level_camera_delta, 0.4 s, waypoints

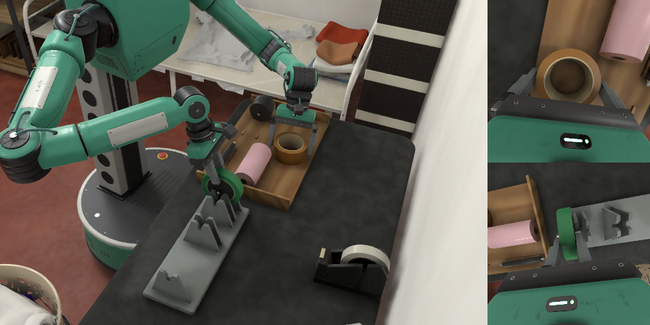R -42 847 881, 29 95 -12, -38 0 -93, 27. L 167 951 1120, -10 94 -33, -96 0 29, 110. Camera 992, 2 67 74, 100 -3 0

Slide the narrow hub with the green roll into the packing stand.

R500520500500500500474 L500500500
